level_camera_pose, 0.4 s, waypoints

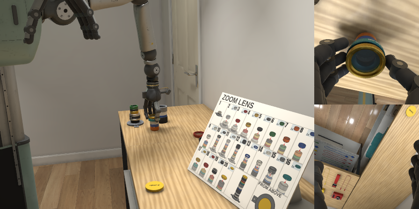R -215 15 752, 0 100 0, 77 0 64, 126, tips 0 -75 145, 23 74 147, 0 74 147, -23 74 147. L -36 444 1533, -1 100 0, 39 0 -92, 53, tips 0 35 145, 23 -34 147, 0 -36 147, -23 -33 147. Base. Camera 1363, -1 24 97, 100 5 0
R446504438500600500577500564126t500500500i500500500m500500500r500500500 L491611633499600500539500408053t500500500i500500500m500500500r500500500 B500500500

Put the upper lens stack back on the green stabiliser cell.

L491611633499600500539500408036t500479494i500514498m500513498r500514498
